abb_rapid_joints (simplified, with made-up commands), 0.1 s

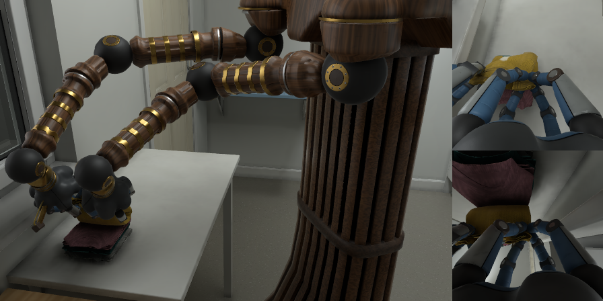R joints 9 91 -122 70 95 -102 130, 698 -176 941, -24 -64 -73, 39 -75 53, 4, tips 0 -14 179, 12 -1 175, 0 9 176, -14 4 178. L joints -66 81 111 104 -48 -108 -20, 585 -114 940, -11 -69 -71, -91 -22 36, 7, tips 0 13 176, 13 4 177, -2 -14 178, -12 1 177. Torso joints 382. Base. Camera 573 926 1521, -28 -88 -38, -95 30 -1
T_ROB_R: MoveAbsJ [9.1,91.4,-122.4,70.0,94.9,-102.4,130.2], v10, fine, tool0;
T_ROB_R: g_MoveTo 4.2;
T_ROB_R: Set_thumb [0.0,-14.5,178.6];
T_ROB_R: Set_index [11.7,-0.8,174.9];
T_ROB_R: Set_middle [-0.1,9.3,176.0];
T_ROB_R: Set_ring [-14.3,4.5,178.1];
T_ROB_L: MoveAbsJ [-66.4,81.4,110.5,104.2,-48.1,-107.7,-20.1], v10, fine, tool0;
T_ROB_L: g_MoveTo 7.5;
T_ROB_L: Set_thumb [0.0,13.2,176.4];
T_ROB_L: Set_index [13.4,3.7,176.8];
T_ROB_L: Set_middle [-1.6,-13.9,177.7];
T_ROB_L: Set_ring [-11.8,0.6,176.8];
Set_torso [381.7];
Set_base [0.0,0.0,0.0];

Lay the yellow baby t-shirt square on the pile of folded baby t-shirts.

T_ROB_R: MoveAbsJ [6.4,89.7,-123.3,65.7,94.4,-103.8,128.3], v200, fine, tool0;
T_ROB_R: g_MoveTo 0.0;
T_ROB_R: Set_thumb [0.0,-0.2,170.4];
T_ROB_R: Set_index [-1.1,0.1,167.1];
T_ROB_R: Set_middle [-0.3,-5.7,166.8];
T_ROB_R: Set_ring [5.2,0.0,166.2];
T_ROB_L: MoveAbsJ [-64.0,80.6,111.7,102.4,-47.3,-108.9,-20.9], v100, fine, tool0;
T_ROB_L: g_MoveTo 0.0;
T_ROB_L: Set_thumb [0.0,4.3,171.2];
T_ROB_L: Set_index [-2.4,-0.4,166.5];
T_ROB_L: Set_middle [-0.4,5.5,165.8];
T_ROB_L: Set_ring [5.2,0.3,166.8];
Set_base [0.1,0.1,0.0];
